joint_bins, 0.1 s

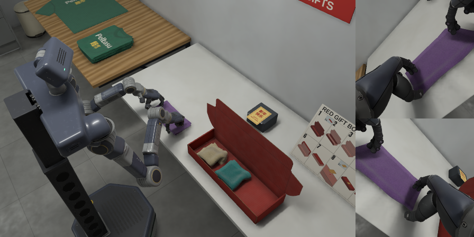R joints 35 32 -73 100 11 -77 35, 493 -69 42, 0 0 -100, 98 18 0, 69, tips 15 5 124, 24 88 126, 6 88 125, -10 40 66, -21 39 60. L joints 39 20 -58 103 9 -77 15, 494 124 42, 0 -1 -100, -99 17 0, 50, tips 15 -14 124, 24 -79 125, 6 -80 125, -10 -40 66, -22 -39 59. Torso joints 582. Base. Camera -72 -1074 1382, 34 58 -74, 82 -57 -7

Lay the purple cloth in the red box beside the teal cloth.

126 138 130 132 139 123 125 182 128 128 128 128 128 128 128 128 128 128 128 128 128 128 128 126 140 129 134 136 116 133 133 128 128 128 128 128 128 128 128 128 128 128 128 128 128 128 128 128 128 128
